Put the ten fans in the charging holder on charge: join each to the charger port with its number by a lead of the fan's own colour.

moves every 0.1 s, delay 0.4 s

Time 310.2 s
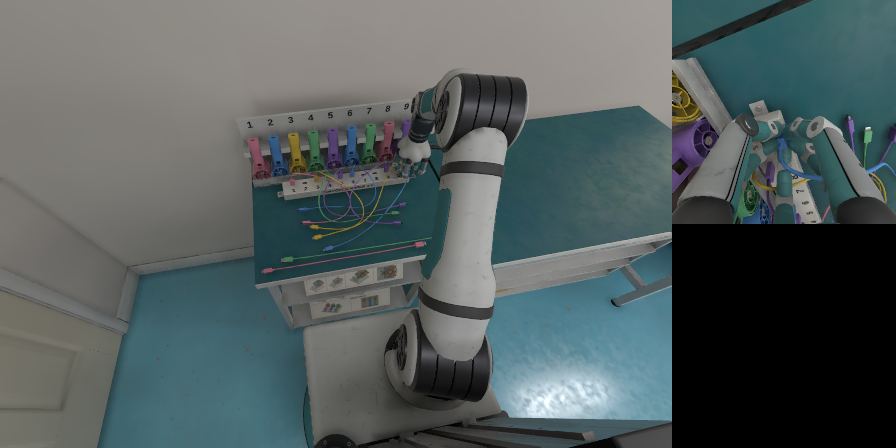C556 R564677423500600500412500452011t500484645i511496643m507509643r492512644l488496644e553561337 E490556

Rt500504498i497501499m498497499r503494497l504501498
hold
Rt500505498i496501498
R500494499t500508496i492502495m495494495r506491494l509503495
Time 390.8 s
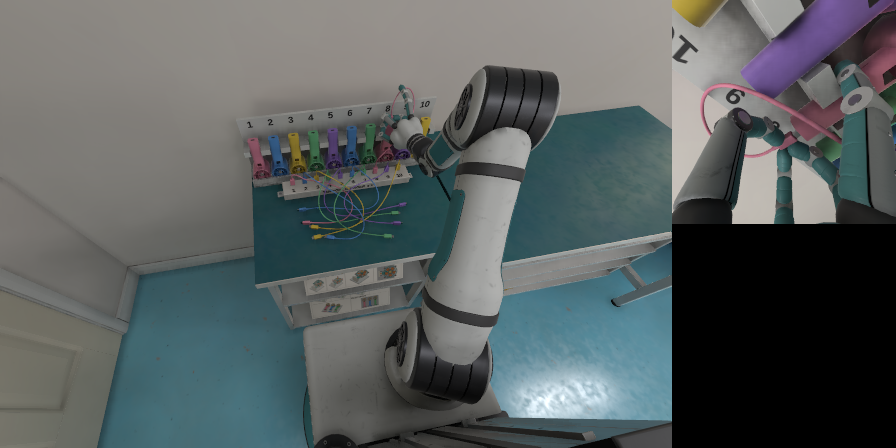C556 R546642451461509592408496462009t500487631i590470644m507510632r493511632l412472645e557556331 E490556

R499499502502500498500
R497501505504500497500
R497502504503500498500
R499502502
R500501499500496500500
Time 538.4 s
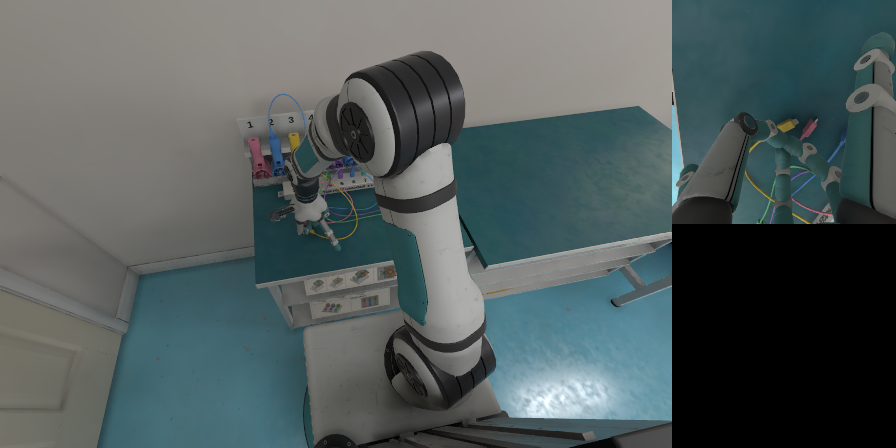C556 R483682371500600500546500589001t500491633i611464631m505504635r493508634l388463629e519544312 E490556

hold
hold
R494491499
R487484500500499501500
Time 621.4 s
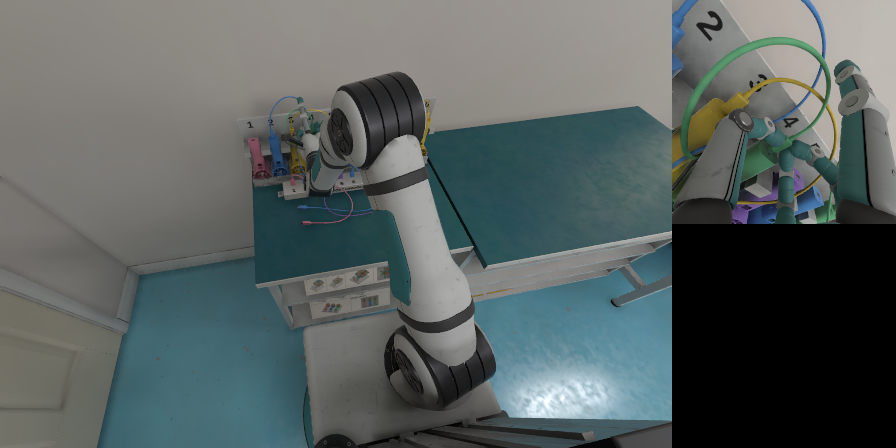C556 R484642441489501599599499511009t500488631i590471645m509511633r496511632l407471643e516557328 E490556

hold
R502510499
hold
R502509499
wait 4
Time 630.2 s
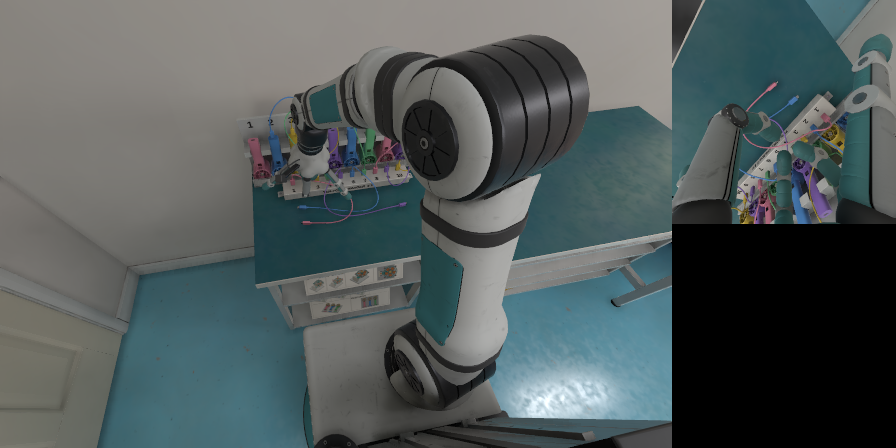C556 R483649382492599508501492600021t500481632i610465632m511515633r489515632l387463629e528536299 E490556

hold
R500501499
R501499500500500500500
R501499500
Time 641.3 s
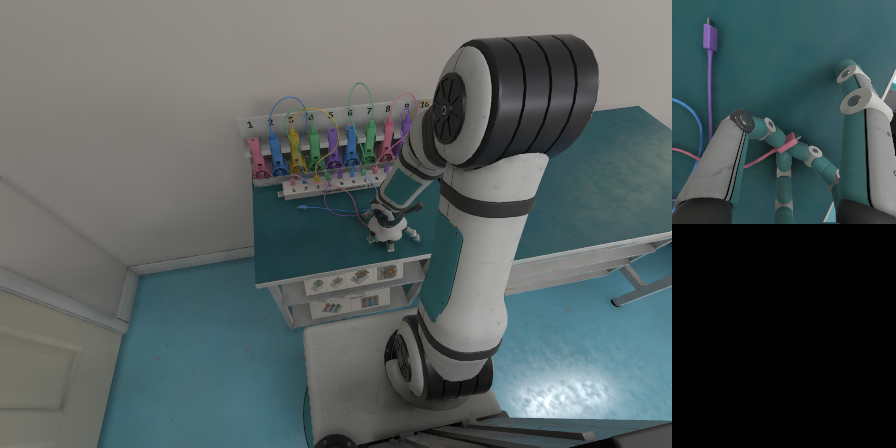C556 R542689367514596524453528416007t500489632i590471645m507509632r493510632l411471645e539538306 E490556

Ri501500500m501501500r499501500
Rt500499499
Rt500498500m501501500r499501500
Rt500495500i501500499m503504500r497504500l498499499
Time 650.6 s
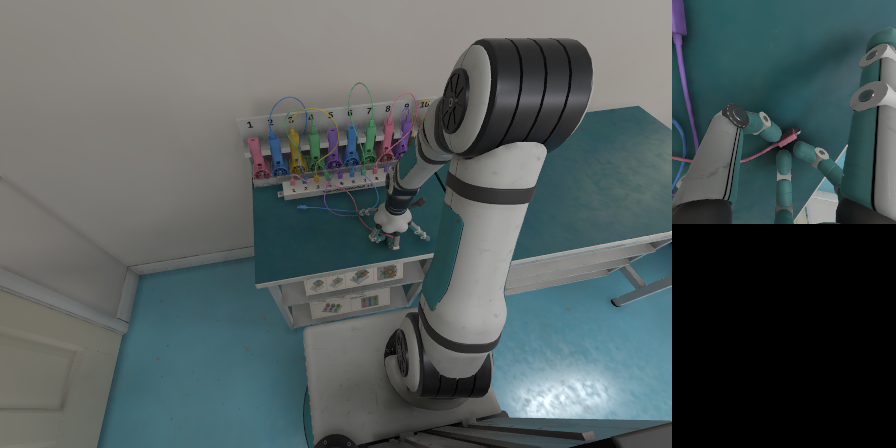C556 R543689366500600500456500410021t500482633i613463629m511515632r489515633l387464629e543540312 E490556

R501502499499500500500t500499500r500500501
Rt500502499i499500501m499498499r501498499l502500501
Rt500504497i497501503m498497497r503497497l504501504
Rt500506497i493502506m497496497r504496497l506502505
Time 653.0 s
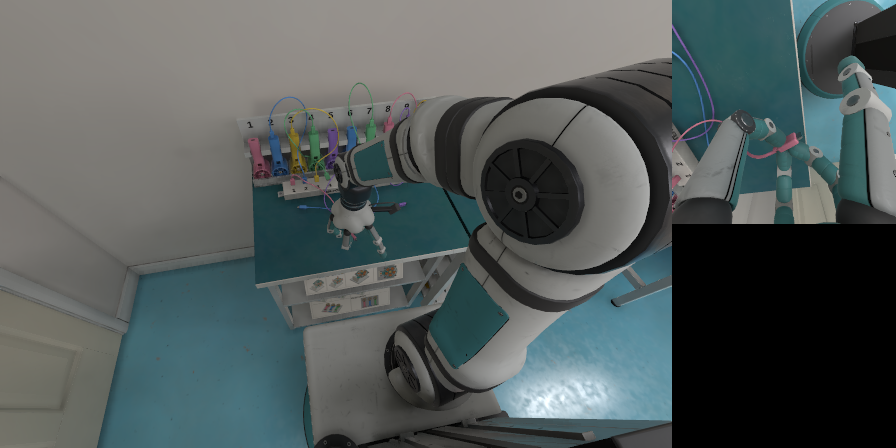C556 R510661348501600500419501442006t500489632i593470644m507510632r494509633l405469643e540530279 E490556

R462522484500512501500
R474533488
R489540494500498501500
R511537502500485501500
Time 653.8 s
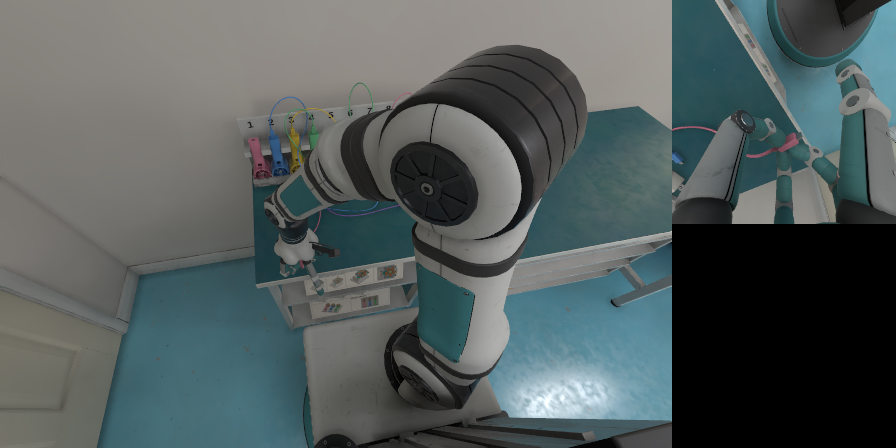C556 R479675335501600500405501470006t500489632i591470645m507510632r494509633l405469643e525534289 E490556

R544505522503467499500
R544505523504470498500
R542505523504475497500
R531506518505483497500
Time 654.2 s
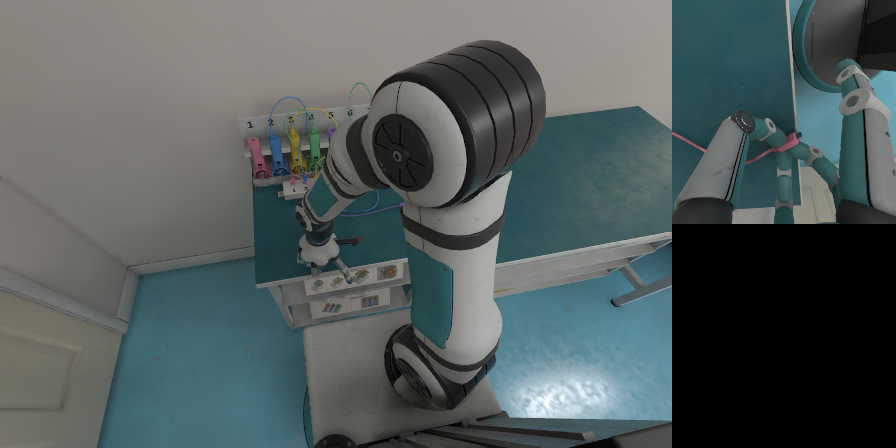C556 R494685341499600500429500430006t500489632i591471645m507510632r494509633l405469643e525536296 E490556

R518507511506490498500
R509505504504495498500
Ri498498501
hold
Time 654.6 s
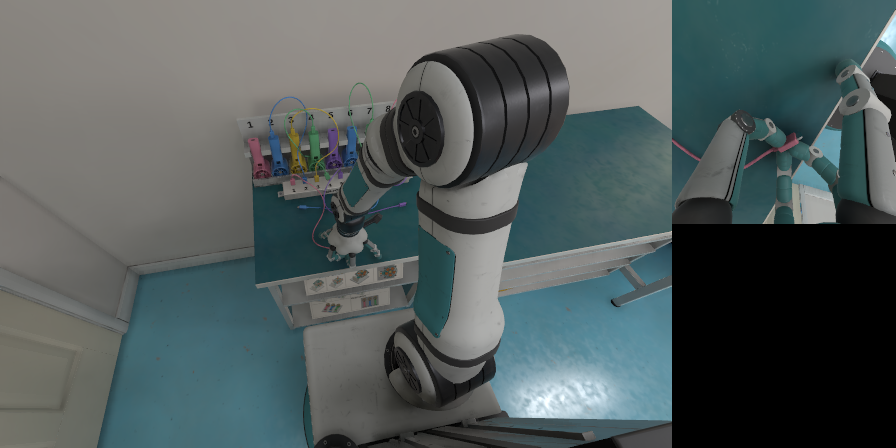C556 R513688351500600504466504406006t500489632i591471645m507510632r494509633l405469643e531536301 E490556

hold
R501500500500500500500
hold
hold
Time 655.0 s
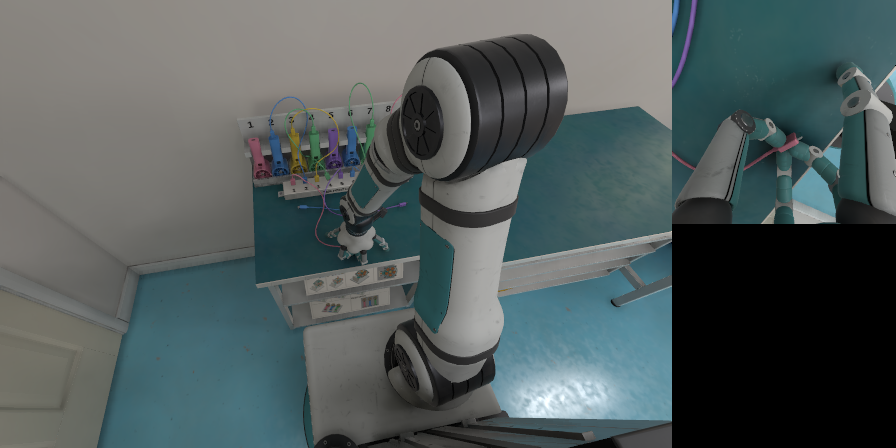C556 R518689354503599510476510404006t500489632i591473645m507510632r494509633l404469643e532537303 E490556

Ri500499499
hold
R501499500500500500500
Ri499500500
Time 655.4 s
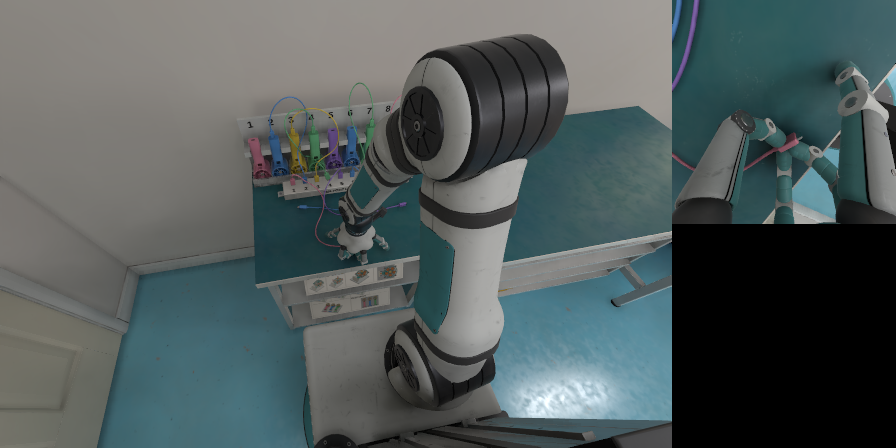C556 R518689354504599510476511404006t500489632i590471645m507510632r494509633l404469642e532537303 E490556

hold
R501500499
Rt500504497l497499498
Rt500502499m499499499r501499499l498499499
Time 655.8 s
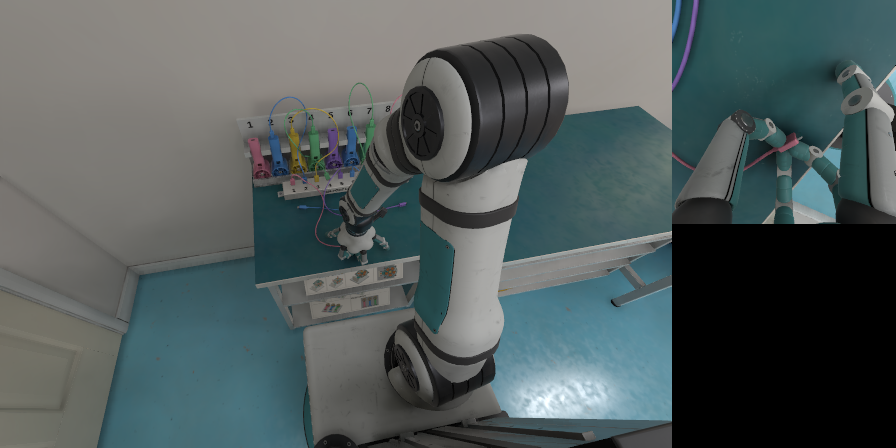C556 R518689354504599510476511404006t500489632i590471644m507510632r494509633l404469642e532537302 E490556

Rt500499500m500501500r500501500l499500500
hold
Rt500499500m501501500r499501500l501501501
Rt500499500
Rt500497500i504499498m502502500r498502500l497499498
Rt500493500i506498497m504505500r496505500l496498497
Rt500492500i516495490m504506500r495506500l491497493
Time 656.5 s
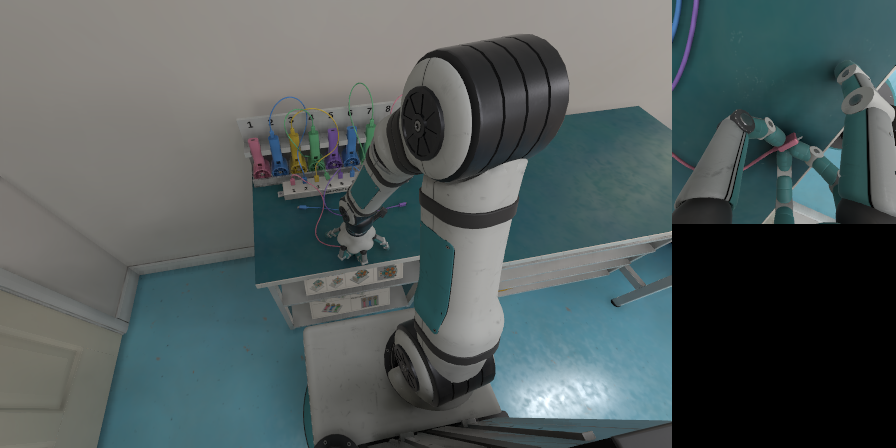C556 R518689354504599510476511404009t500488633i590471645m508511633r493510633l403469642e532537302 E490556

Ri516495490m503504500l488496490
Ri514495490l489496491
Ri509497493l492497493
hold
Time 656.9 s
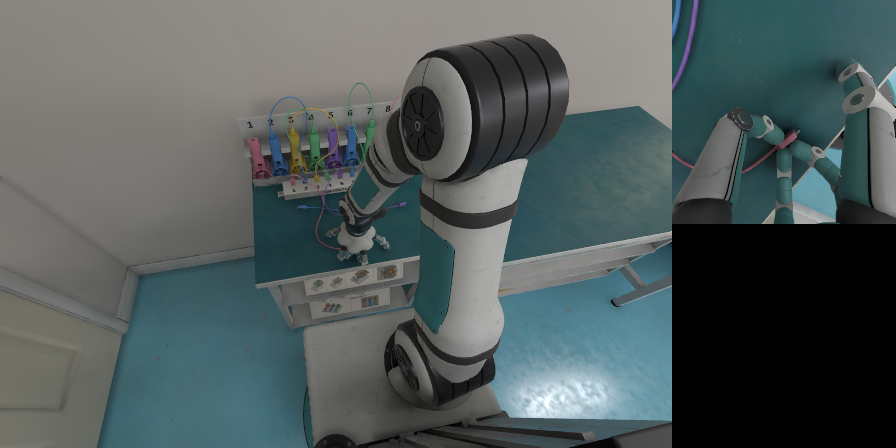C556 R518689354504599510476511404015t500485633i592470643m510513633r491512633l402468641e532537302 E490556

Ri503499497
Rl497499497
R501498500500500501500
R500496500500500502500t500502500m499499500r501498500l497499497
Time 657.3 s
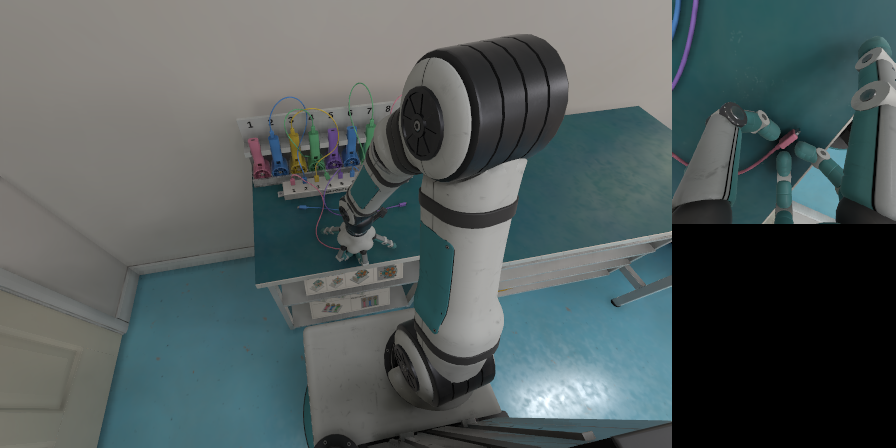C556 R518689354504599510476511404026t500479633i609464632m512517633r488517633l389464631e532537303 E490556

R500491501499500502500t500502499m499499499r501498499
R500485502497499501500t500504497i498501502m497497497r503496497l501500500
R500477504495499500500t500501500i501500500m500499500r501499500l498499498
R500472506494500501500t500502499i499500502m499498499r502498499l499500499
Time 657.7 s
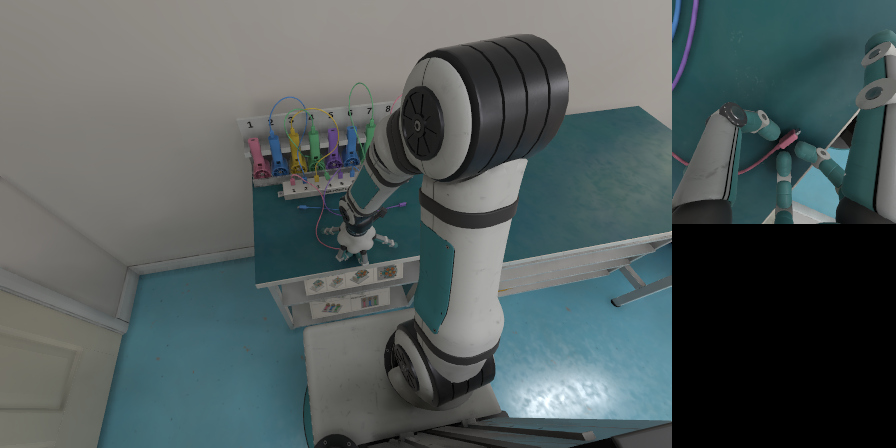C556 R518689354504599510476510404026t500479633i612464629m512517633r487517633l389464631e532537302 E490556

R500475505495501502500t500504498i495501504m498497498r502497498l501500501
R500482503496500502500t500499501i500500499m500500501r500501501l497499497
R500491501t500498502i503499497
Ri504499496
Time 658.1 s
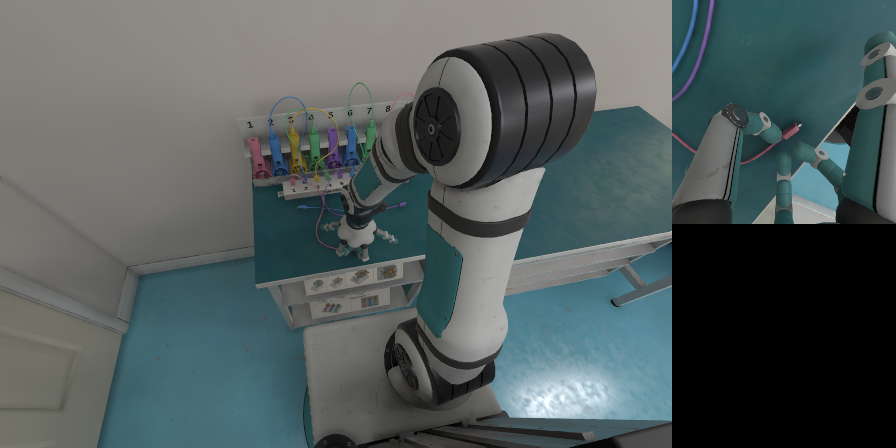C556 R517683355502600506476506403020t500482631i612464630m511515631r489514631l391464633e534535298 E490556

R501499500i504499496
Ri504499496l497499497
Ri502499498
hold
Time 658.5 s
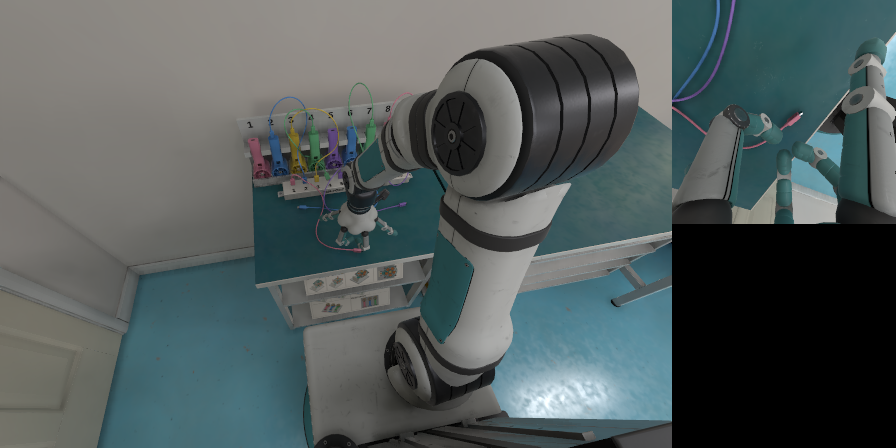C556 R517675357500600500476500403019t500482632i608465633m511514632r490514632l390464632e536533294 E490556

Ri502499498
hold
Ri504499496
hold
hold
Ri502499498
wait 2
R502507497500498500500
R504515494500496500500i504499496
R505522491500494500500
R505526489500492500500i503499498
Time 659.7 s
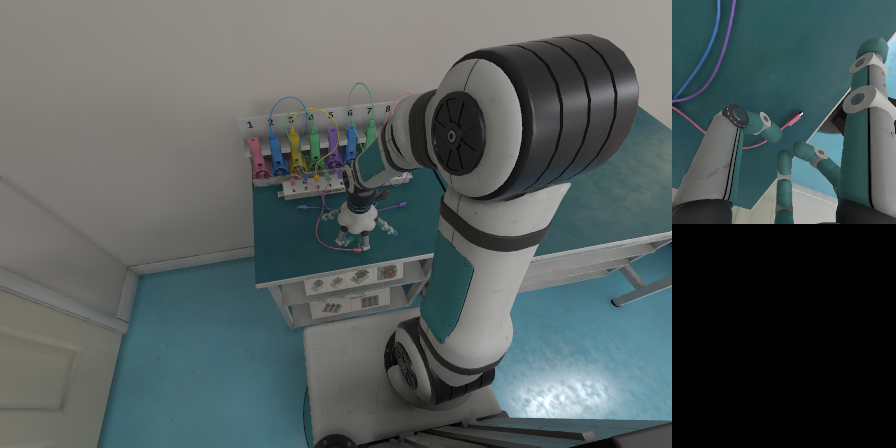C556 R517675357500600500476500403021t500481633i608465634m511515632r490515633l389464631e536534295 E490556

R504522492
R502515495501498500500i504499496
R501508496
R500502495
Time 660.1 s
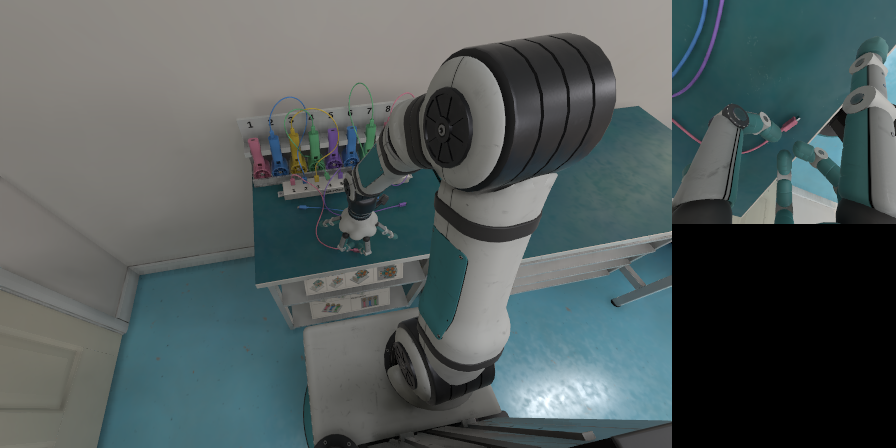C556 R518681355500600500482500402021t500481633i608465633m511515632r490515633l389464631e535535298 E490556

R500499494
R501499494
R501499494
R500498494
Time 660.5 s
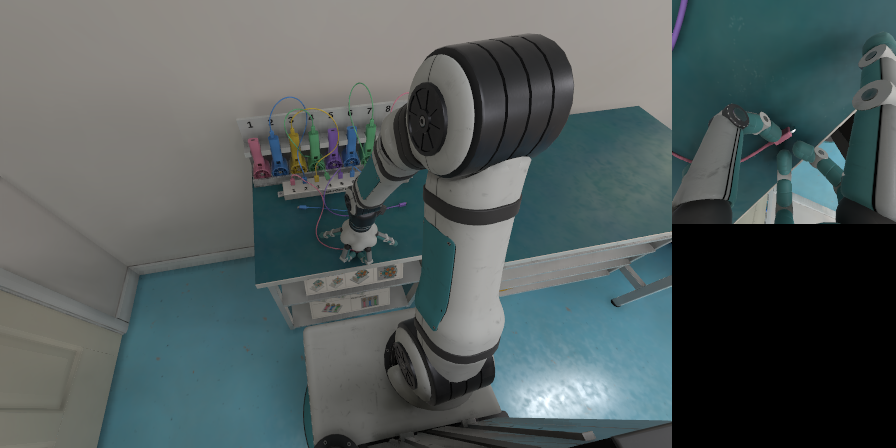C556 R519688352500600500487500401021t500481633i611464630m511515632r490515633l389464631e533537304 E490556

R500499494
R500500494
R500500493
R500501494
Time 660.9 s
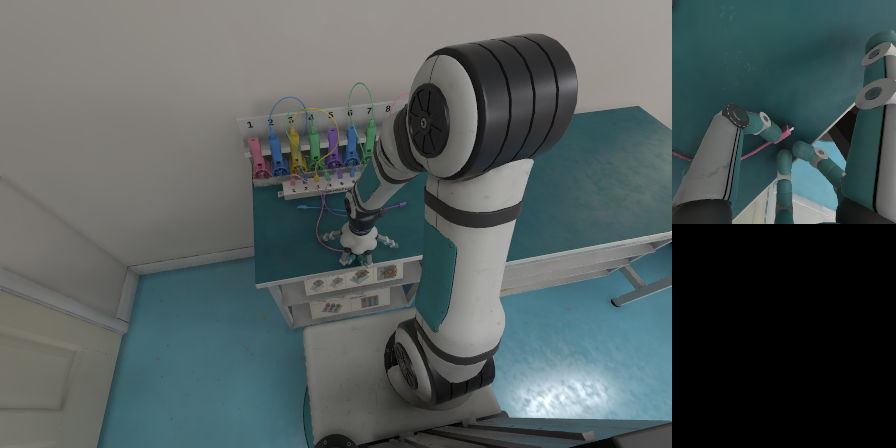C556 R518688350500600500487500401021t500481633i612464629m511515632r490515633l389464631e533537302 E490556

R501501495
R501501497
hold
hold
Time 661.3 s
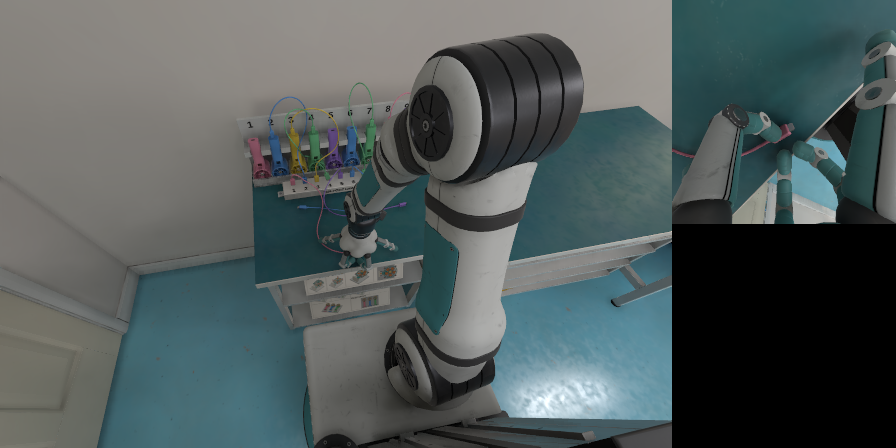C556 R518688347500600500487500401021t500481633i612464629m511515632r490515633l389464631e533536301 E490556

R501500499
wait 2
R501499499499499501500
hold
R500499499
hold
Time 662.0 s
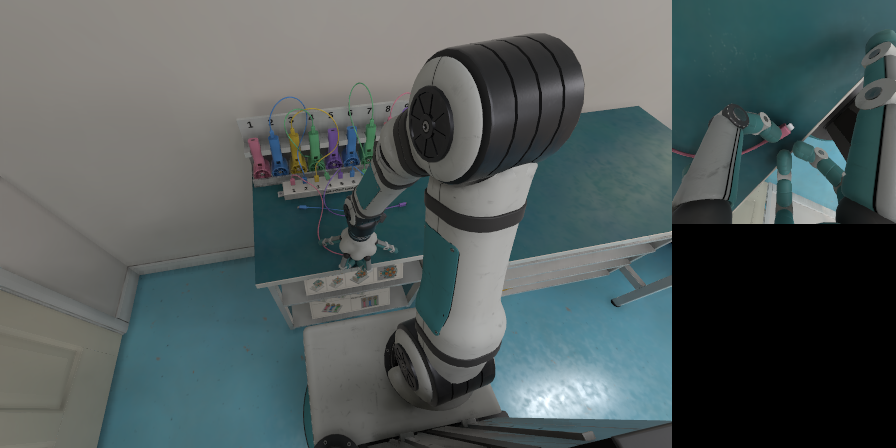C556 R518689346500600500487501401020t500482632i612464629m511515632r490515633l389464631e533536301 E490556

R501498499
R501497500
R501497500
R501496500
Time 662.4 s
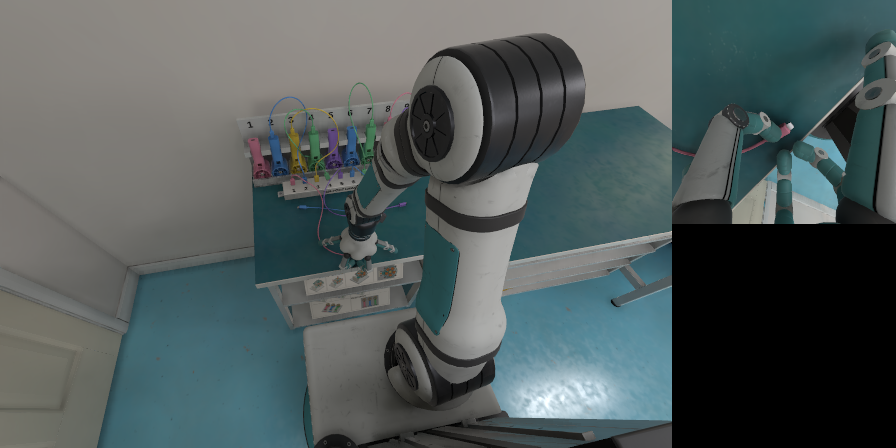C556 R518689346499600500487499401021t500481632i612464629m511515632r490515633l389464631e533536301 E490556

R502494501
R502492503
R502491506
R502491506
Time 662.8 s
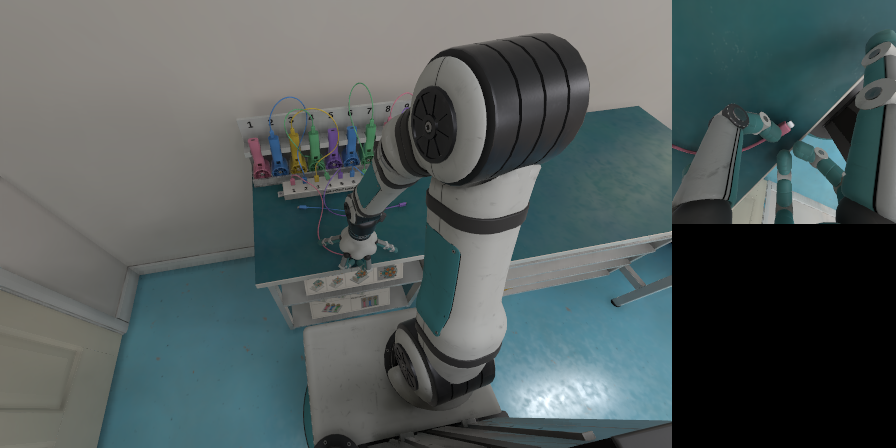C556 R518688346499600500487500401021t500481633i612464629m511515632r490515633l389464631e533536300 E490556

R501494504
hold
hold
hold
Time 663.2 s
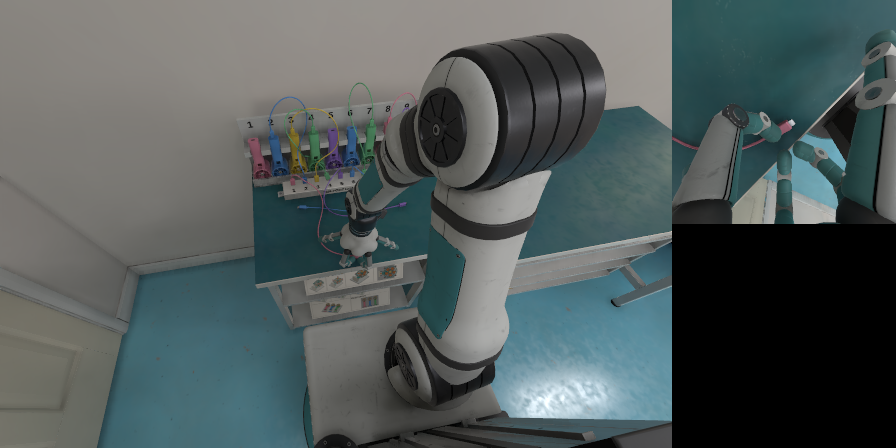C556 R518685347499600500487500401021t500481633i612464629m511515632r490515633l389464631e534535298 E490556

hold
R500505499500501500500
R498510499500502499500
R498512499
R500511499501501500500
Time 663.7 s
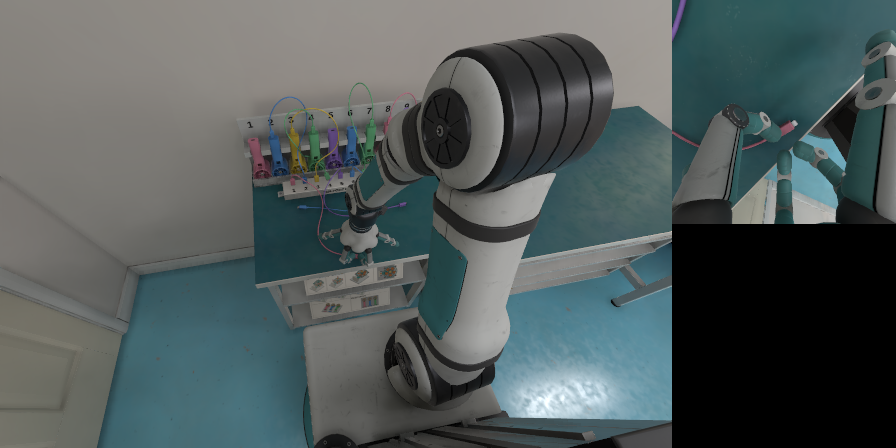C556 R518684349499600500487499401021t500481633i612464629m511515632r490515633l389464631e535535297 E490556

R501510499
R501508499t500502500m499499500r501498500
R501505500t500505500m497496500r503496500
R501503500r503496500
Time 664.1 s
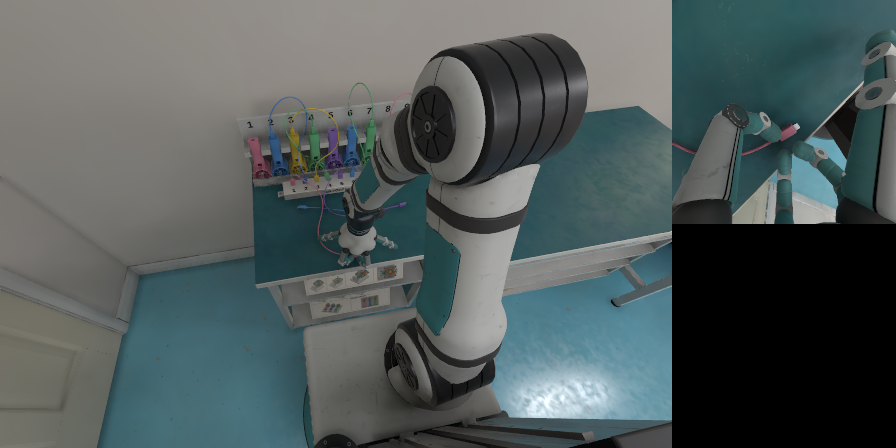C556 R517687348501600499486499401021t500481633i612464629m511515632r490515633l389464631e533536301 E490556

Rt500505500m497496500r503496500
Rt500501500m499500500r500499500
Rt500503499i499500501m499498499r501498499l500500499
Rt500505497i495502504m497496497r502496497l503501502
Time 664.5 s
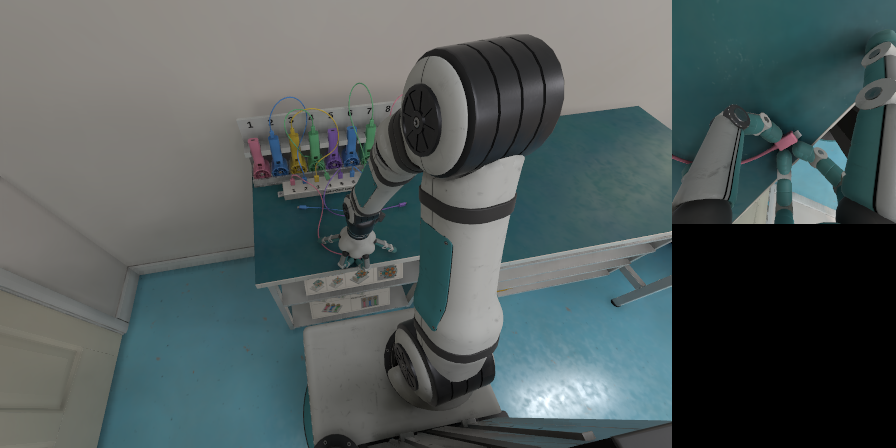C556 R517691348500600501485500401017t500483632i612464629m510514632r491514633l389464630e532537304 E490556

Rt500506496i494502505r503495497l506502505
Ri494502505l508502506
R501500499i494502505l508503507
R501497499l509503507
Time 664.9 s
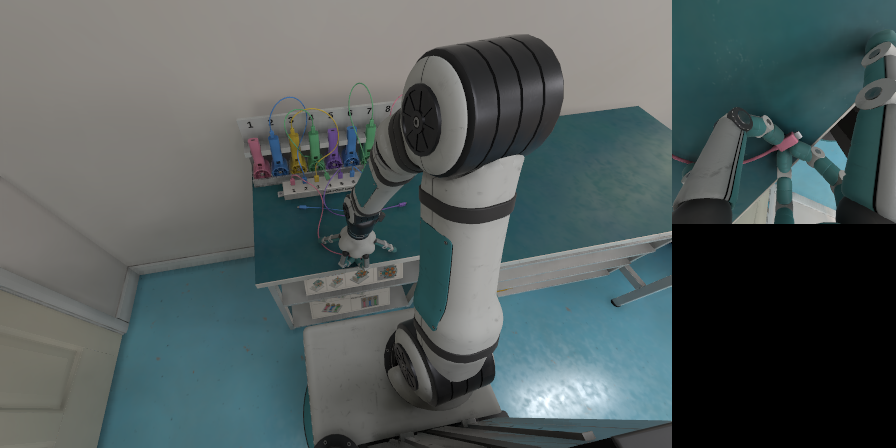C556 R517691349500600501485501401013t500486632i612464629m509512632r492512632l389464631e532537305 E490556

R502492498i494502505
R502487498i494502504m497496497l508502506
R501483499i494502504l506502504
R501482500i493502504l506502504
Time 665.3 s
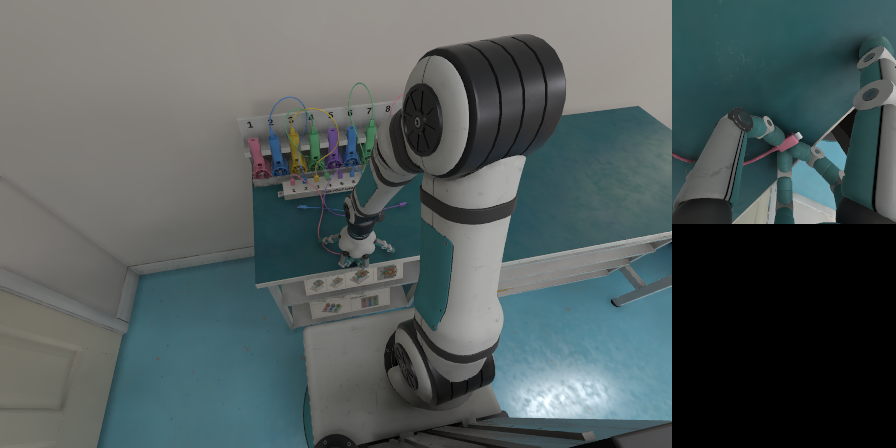C556 R517691349499600501485501401011t500487632i608465633m508512632r493511632l391465633e532537304 E490556

R501489500i493502504
R501496500i493502504l504501502
Ri494502503
Ri494502503l503501501
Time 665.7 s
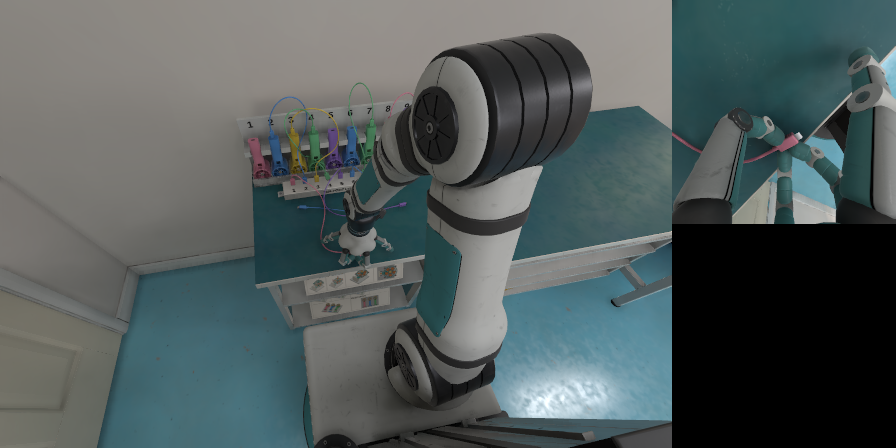C556 R517686348500600500485500401011t500487632i601468639m508512632r493511632l400467639e534535299 E490556

Ri496501502l503501502
Rl504501502
hold
hold
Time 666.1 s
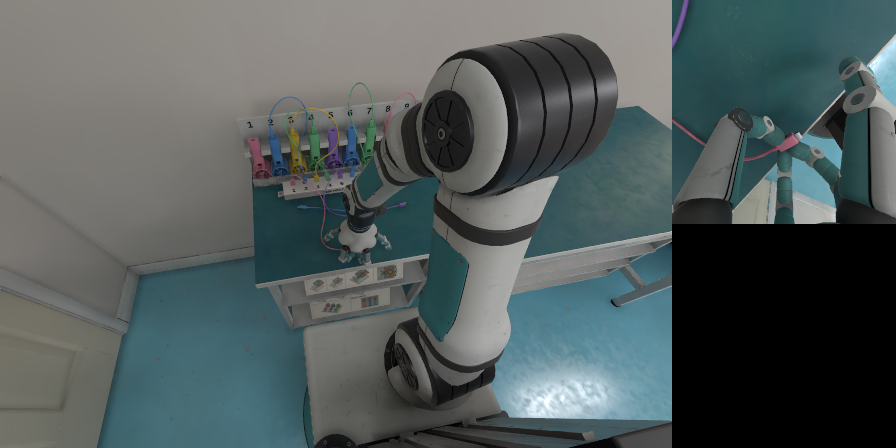C556 R517683348500600500485500401011t500487632i593470643m508512632r493511632l405469643e535534296 E490556

R493491508503499502500t500508495i502499499m496493495r504493495
R484482517507497503500t500511492m494491493r506491492
R476473526510496504500i501500500
R470468533511496505500m494491493
R467466535512497506500i499501501r505490493l501500500
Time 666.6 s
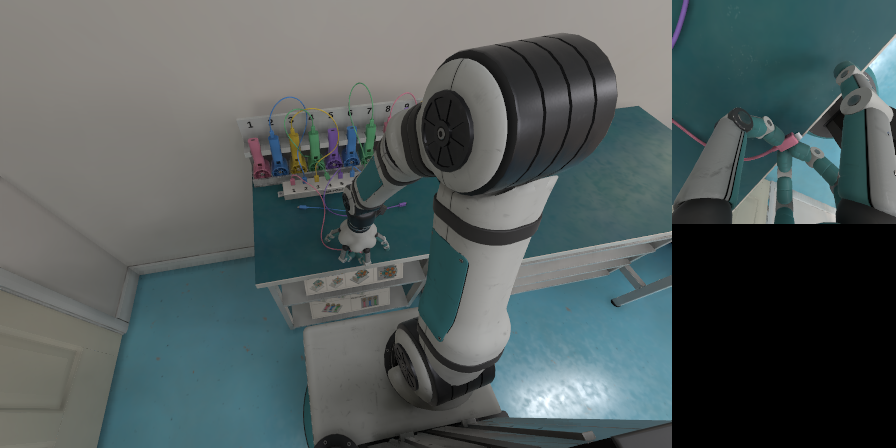C556 R517683348500600500485500401011t500487632i589471645m508512632r493511632l410471645e534534296 E490556

R466466534513499508500
R464466532515502512500
R461467531516505515500
R459470528516510518500
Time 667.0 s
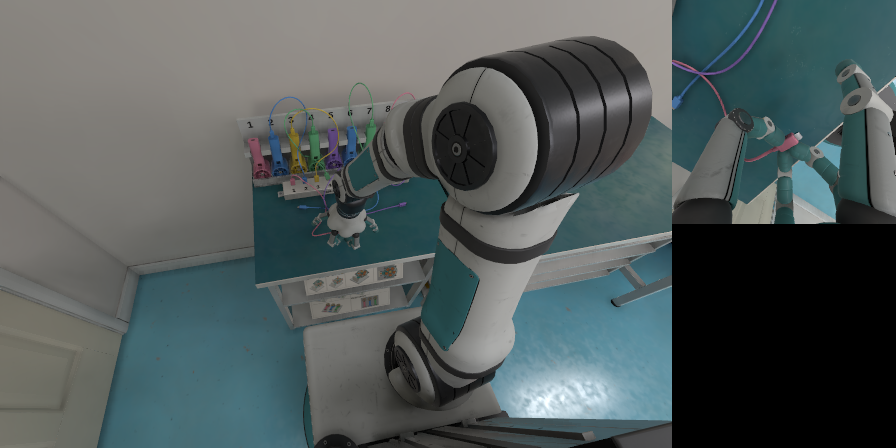C556 R507672360494599513490513401010t500488632i591471645m507511632r493511632l410471645e535533291 E490556

R459473524516512520500
R471481515512509516500
R484490507507506510500
R489493504504504507500
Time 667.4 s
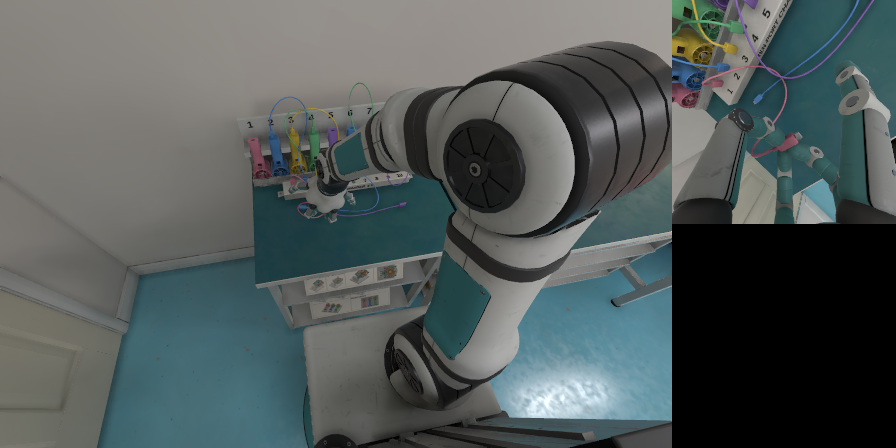C556 R490658375480592535484532407009t500487632i590471645m507511632r493511632l411471645e536531286 E490556

R491493503503503505500
R494495502502502504500
R497497501
R499498500
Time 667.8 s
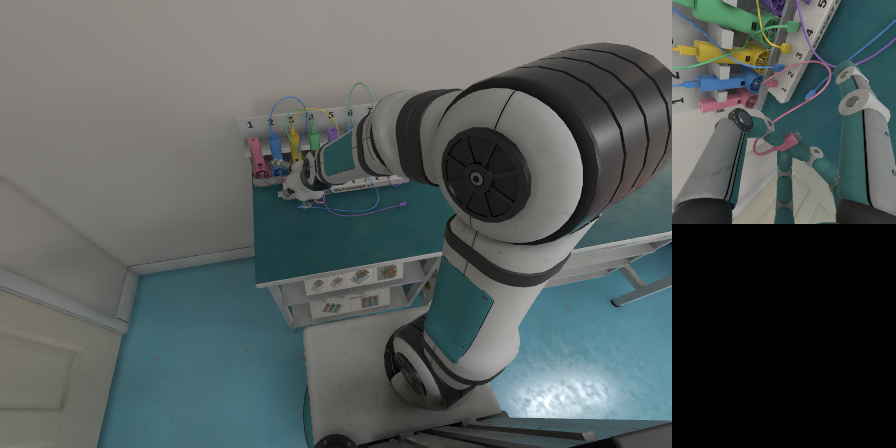C556 R476649384467578553463541417009t500487632i590471645m507511632r493511632l411471645e535531285 E490556

hold
hold
hold
hold
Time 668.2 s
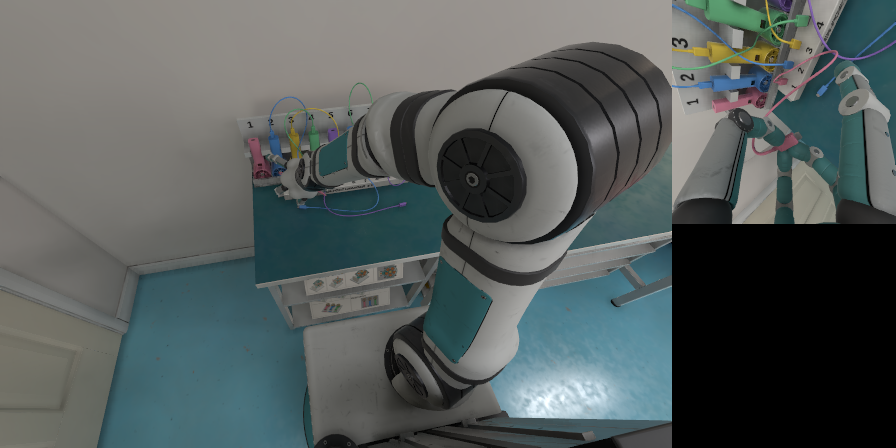C556 R473647385465575556458542419009t500487632i590471645m507511632r493511632l411471645e534531285 E490556

hold
R494495504504502502500
R485491509509503505500
R477489513511507510500
R471487515512511517500
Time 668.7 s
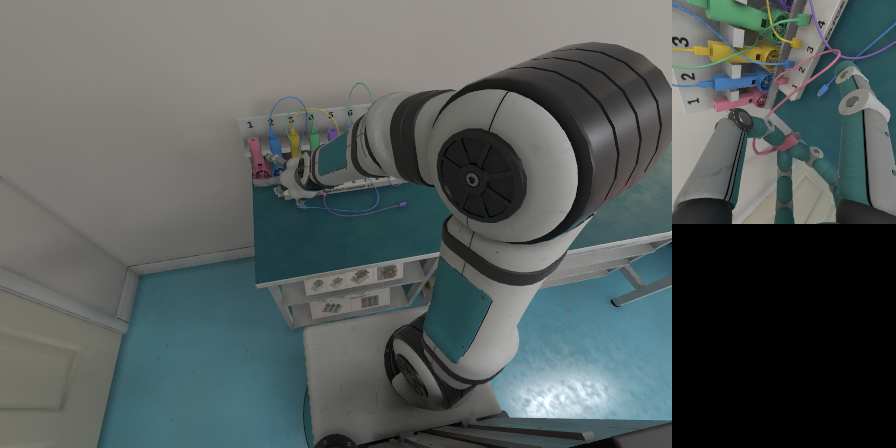C556 R473647385465575556458542419009t500487632i590471645m507511632r493511632l411471645e534532285 E490556

R467486519513514523500
R465488522512516527500
R465492527512516531500
R466496531512515532500
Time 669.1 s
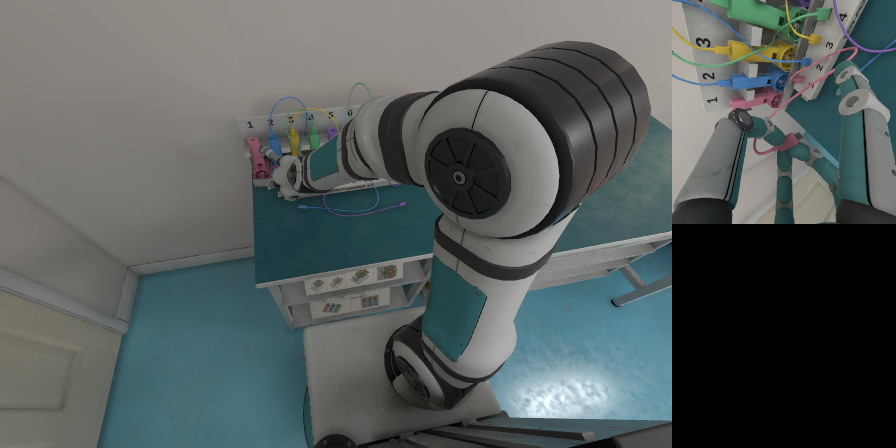C556 R466644389463566566450546426009t500487632i590471645m507511632r493511632l411471645e531532287 E490556

R470501533513513532500
R475505533514511530500
R484506530510507519500
R493504526504503507500
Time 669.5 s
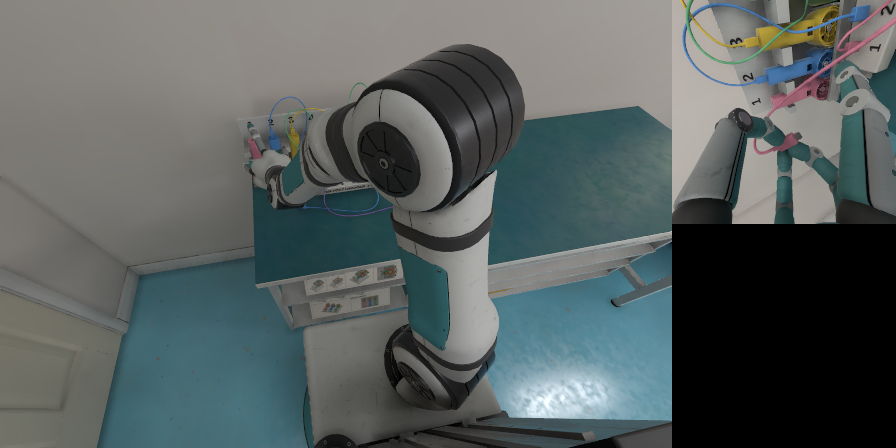C556 R451638400461536584420531449009t500487632i590471645m507511632r493511632l411471645e519538298 E490556

R500500516
R501499505
hold
hold
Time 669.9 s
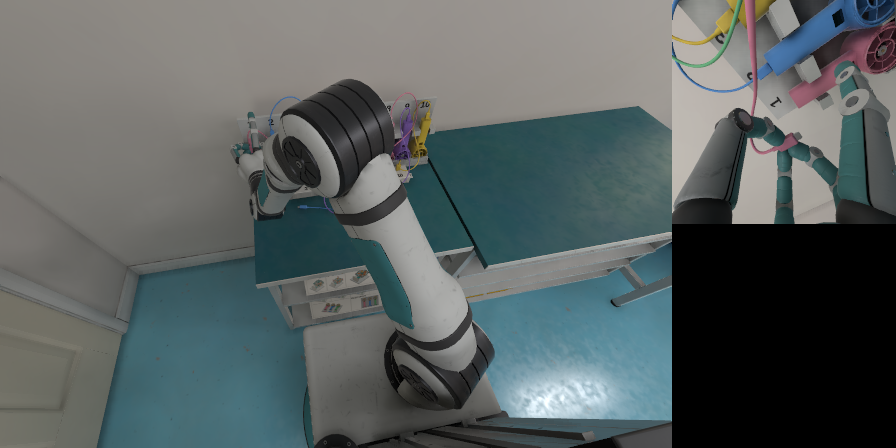C556 R440639414466506594406503466009t500487632i590471645m507511632r493511632l411471645e503552312 E490556

hold
R499500508502506500500
R497501517504511500500
R495503521502508499500
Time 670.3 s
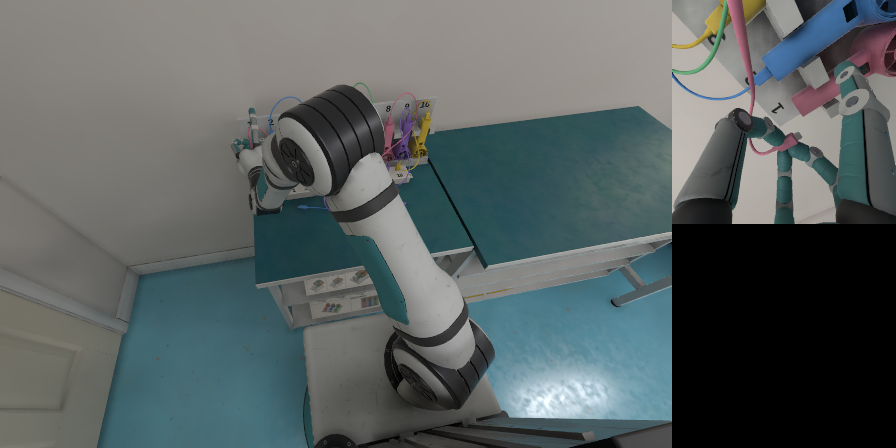C556 R439640419467505594406502467009t500487632i590471645m507511632r493511632l411471645e502555315 E490556

R497501521
R499499518500501500500
R499499513
R500499507
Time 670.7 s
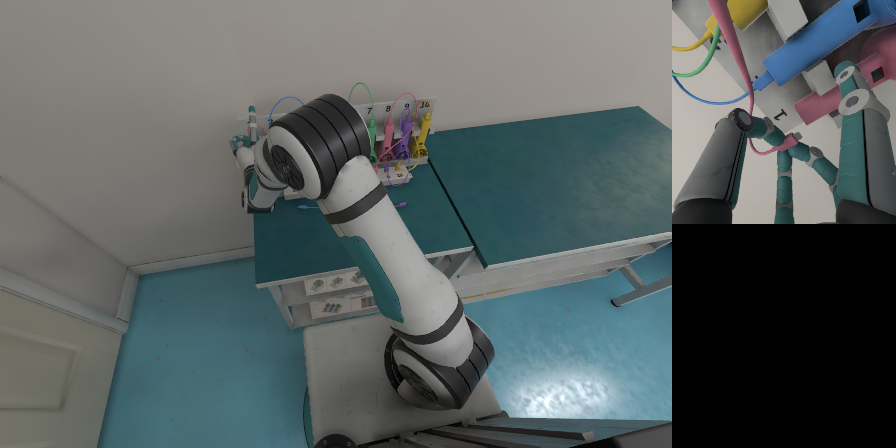C556 R438640424476502597403504476009t500487632i590471645m507511632r493511632l411471645e498558317 E490556

R500498504
hold
hold
hold
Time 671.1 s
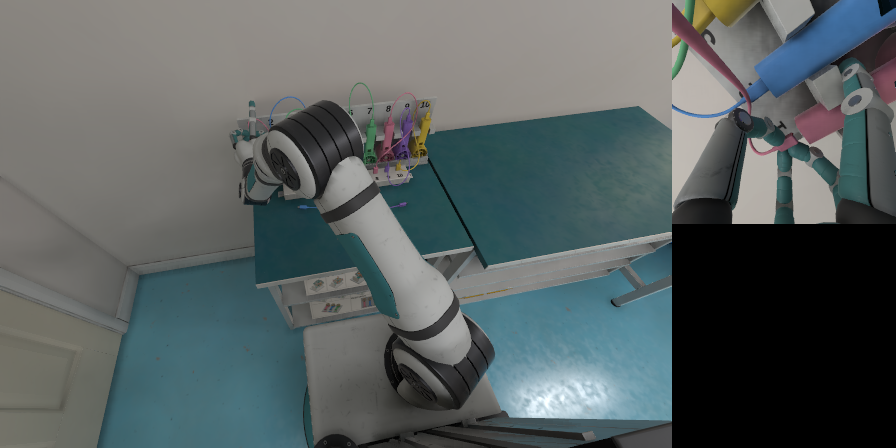C556 R437641431478503598403504478009t500487632i593471643m507511632r493511632l411471645e497563320 E490556

R501499501
R502501501
R501501502
R500501502
R501501501
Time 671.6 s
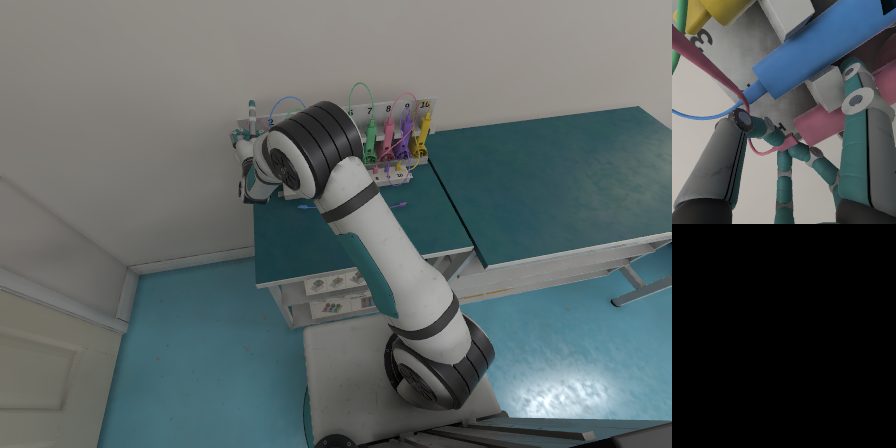C556 R437641432478503598403504478009t500487632i594471643m507511632r493511632l411471645e497563321 E490556

R502502499
hold
R501501499t500511492i497500501r507491492
hold
